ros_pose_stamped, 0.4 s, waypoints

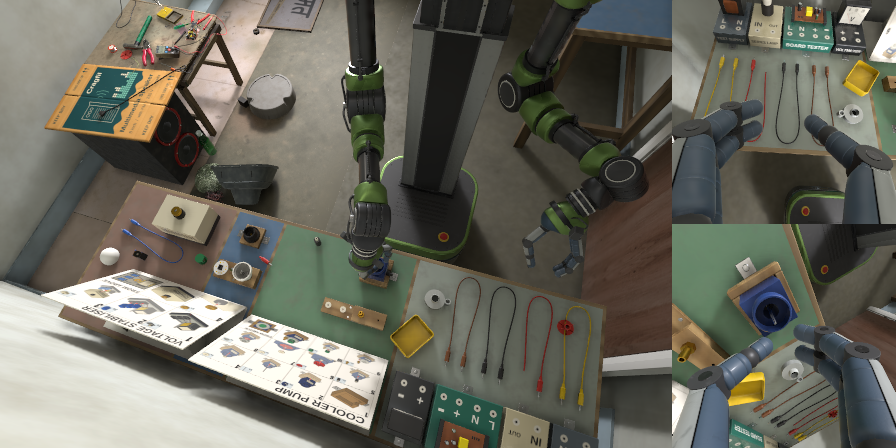R 551 -46 931, -20 19 -96, -90 35 26, 20, tips 0 -19 146, 12 18 146, -12 17 146. L 476 331 1029, 71 0 -70, 0 -100 0, 40, tips 0 29 145, 12 -28 146, -12 -28 146. Base. Camera 840 57 1912, -34 -23 -91, -32 94 -12
right_pose: {position: {x: 0.5508, y: -0.0455, z: 0.9309}, orientation: {x: 0.555, y: -0.820, z: -0.135, w: 0.033}}
right_gripper: {position: 0.0198}
right_thumb: {thumb_x: 0.0000, thumb_y: -0.0195, thumb_z: 0.1457}
right_index: {index_x: 0.0115, index_y: 0.0176, index_z: 0.1464}
right_middle: {middle_x: -0.0115, middle_y: 0.0174, middle_z: 0.1465}
left_pose: {position: {x: 0.4764, y: 0.3313, z: 1.0288}, orientation: {x: -0.923, y: 0.001, z: -0.384, w: 0.000}}
left_gripper: {position: 0.0396}
left_thumb: {thumb_x: 0.0000, thumb_y: 0.0286, thumb_z: 0.1454}
left_index: {index_x: 0.0115, index_y: -0.0281, index_z: 0.1463}
left_middle: {middle_x: -0.0115, middle_y: -0.0281, middle_z: 0.1463}
base: {forward: 0.0000, left: 0.0000, turn_left: 0.000}

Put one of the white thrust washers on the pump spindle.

right_pose: {position: {x: 0.5677, y: -0.0108, z: 0.9559}, orientation: {x: 0.339, y: -0.893, z: -0.296, w: -0.028}}
right_gripper: {position: 0.0258}
right_thumb: {thumb_x: 0.0000, thumb_y: -0.0222, thumb_z: 0.1452}
right_index: {index_x: 0.0115, index_y: 0.0210, index_z: 0.1464}
right_middle: {middle_x: -0.0115, middle_y: 0.0208, middle_z: 0.1465}
left_pose: {position: {x: 0.4765, y: 0.3314, z: 1.0286}, orientation: {x: -0.923, y: 0.001, z: -0.384, w: 0.001}}
left_gripper: {position: 0.0397}
left_thumb: {thumb_x: 0.0000, thumb_y: 0.0289, thumb_z: 0.1454}
left_index: {index_x: 0.0115, index_y: -0.0284, index_z: 0.1463}
left_middle: {middle_x: -0.0115, middle_y: -0.0284, middle_z: 0.1463}
base: {forward: 0.0000, left: 0.0001, turn_left: 0.000}
